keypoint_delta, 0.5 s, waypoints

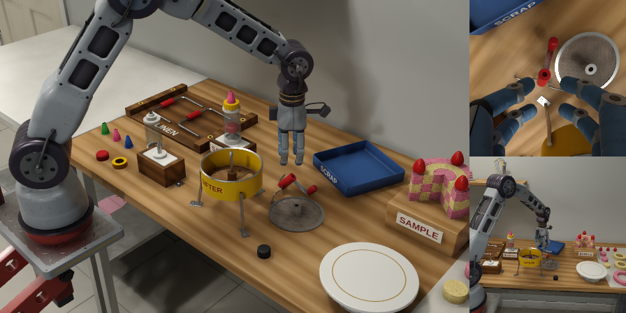R 119 733 1149, 0 100 1, 1 1 -100, 28, tips 18 -22 146, 18 22 146, -18 21 146, -18 -22 146. Camera 853, -1 54 84, 100 2 0

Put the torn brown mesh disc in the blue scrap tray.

R406440456535486541596486553t500499500i500501500m500503501r500498500
